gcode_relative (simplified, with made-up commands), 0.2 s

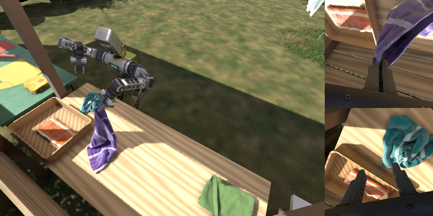R 357 -144 1084, 31 -1 -95, -70 67 -24, 47. L 595 325 1145, 54 -40 -74, 36 91 -22, 3. Base. Camera 991 960 1936, -59 -29 -75, -50 86 6

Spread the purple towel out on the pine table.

T2 G91 G1 X-21.5 Y1.3 Z26.2 A2.9 B-2.0 C-6.4 S3.9
